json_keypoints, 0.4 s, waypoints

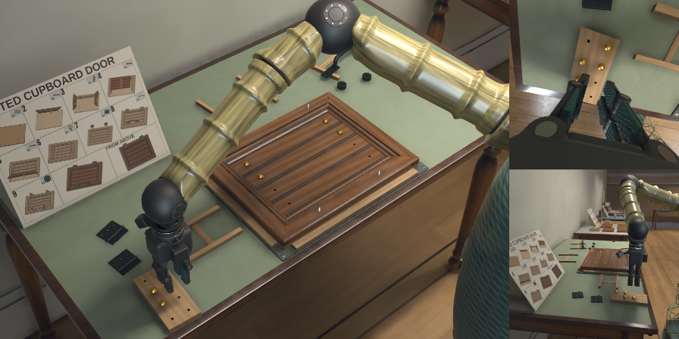R 744 168 89, 0 0 -100, -51 -86 0, 28. Base. Camera 200 982 1361, 29 -65 -70, -91 -41 1
{"arm": {"points": [744.2, 167.7, 208.7, 755.9, 188.0, 88.6, 731.7, 147.0, 88.8]}, "base": [0.0, 0.0, 0.000]}

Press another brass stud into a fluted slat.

{"arm": {"points": [746.6, 205.1, 194.5, 759.1, 226.5, 74.7, 734.7, 185.6, 74.4]}}
